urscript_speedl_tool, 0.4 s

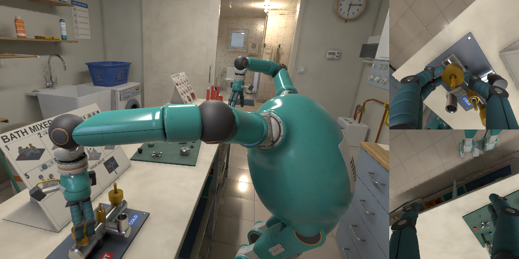R 245 300 1287, 0 100 1, -58 1 -82, 126, tips 0 -75 146, 12 74 147, -12 74 147. L -246 409 453, 2 100 -4, -60 4 80, 32, tips 0 24 145, 12 -25 147, -12 -25 147. Base. Camera 501, 1 33 95, 100 -5 0

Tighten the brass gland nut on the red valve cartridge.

speedl(in_tool([0.000, 0.000, 0.000, 0.00, 0.00, 0.00]), a=5) # right
rq_move(0) # right
set_thumb([0.000, 0.000, 0.000]) # right
set_index([0.000, 0.000, 0.000]) # right
set_middle([0.000, 0.000, 0.000]) # right
speedl(in_tool([-0.005, -0.003, 0.003, -0.03, 0.08, 2.13]), a=5) # left
rq_move(220) # left
set_thumb([0.000, 0.000, 0.000]) # left
set_index([0.000, 0.000, 0.000]) # left
set_middle([0.000, 0.000, 0.000]) # left
set_base([0.000, 0.000, 0.000])
